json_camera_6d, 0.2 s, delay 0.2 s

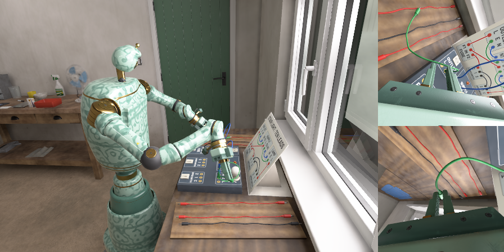R 162 209 939, 26 94 -22, 54 5 84, 11. L 133 45 1431, 74 63 23, 43 -18 -88, 26. Base. Camera 717, -7 -93 -37
{"right": {"position": [0.162, 0.209, 0.939], "rotation": [-0.800, 0.339, 0.495, 0.541, 0.052, 0.840], "gripper": 0.011}, "left": {"position": [0.133, 0.045, 1.431], "rotation": [0.514, -0.757, 0.403, 0.430, -0.179, -0.885], "gripper": 0.026}, "base": [0.000, 0.000, 0.000]}

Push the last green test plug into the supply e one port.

{"right": {"position": [0.156, 0.165, 0.958], "rotation": [-0.907, 0.349, -0.237, -0.150, 0.260, 0.954], "gripper": 0.000}, "left": {"position": [0.136, 0.014, 1.474], "rotation": [0.006, -0.466, 0.885, 0.727, -0.605, -0.324], "gripper": 0.026}, "base": [0.000, 0.000, 0.000]}
